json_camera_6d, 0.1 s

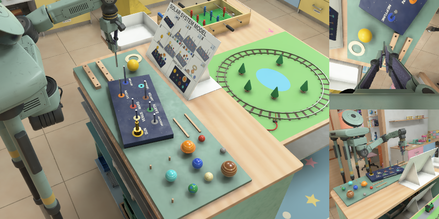R -230 -286 1536, 0 72 69, -69 50 -52, 6. Base. Camera 1029, 0 -73 -69
{"arm": {"position": [-0.230, -0.286, 1.536], "rotation": [0.719, 0.482, -0.500, -0.695, 0.496, -0.521], "gripper": 0.006}, "base": [0.000, 0.000, 0.000]}

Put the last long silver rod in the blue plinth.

{"arm": {"position": [-0.189, -0.258, 1.511], "rotation": [0.719, 0.478, -0.505, -0.695, 0.496, -0.520], "gripper": 0.000}, "base": [0.000, 0.000, 0.000]}
